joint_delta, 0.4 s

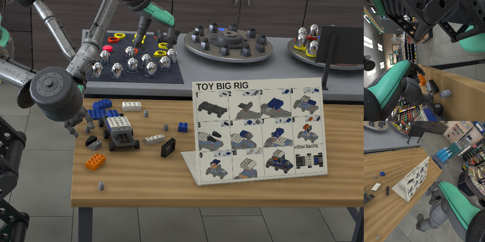R joints 79 39 -42 108 63 -101 35, 500 -131 416, 0 0 -100, 96 29 0, 36, tips 15 12 112, 15 82 114, 6 43 74, -10 40 66, -21 39 59. L joints 58 74 -100 119 132 -27 -153, 313 122 41, 53 -47 -71, 66 75 -1, 37, tips 15 -11 124, 15 -82 126, 6 -43 74, -10 -40 66, -21 -39 59. Torso joints 303. Base. Camera 344 -1588 969, 14 88 -46, 99 -12 8

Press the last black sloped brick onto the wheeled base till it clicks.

R500500500500500500500501t500500500i500501500m500500500r500500500l500500500 L492458504460501507506501t500500500i500500500m500500500r499500500l500500500 B500500500
